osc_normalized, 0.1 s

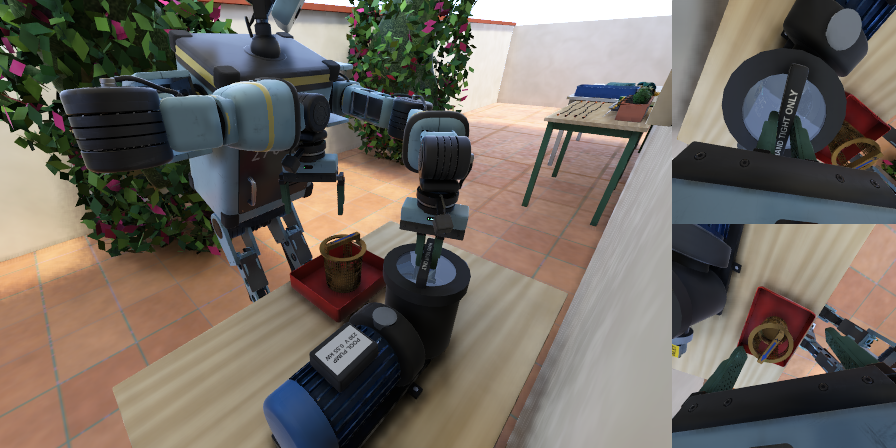R 331 -86 281, 1 0 -100, -78 -62 -1, 110. L 586 -18 228, 0 1 -100, -93 -38 0, 18. Base. Camera 800 -475 592, -62 60 -50, 71 71 -3

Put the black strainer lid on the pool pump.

[0.000, 0.000, 0.000, 0.000, 0.000, 0.000, -0.99, 0.000, 0.000, 0.000, 0.001, -0.003, -0.316, 1.00, 0.000, 0.000, 0.000]
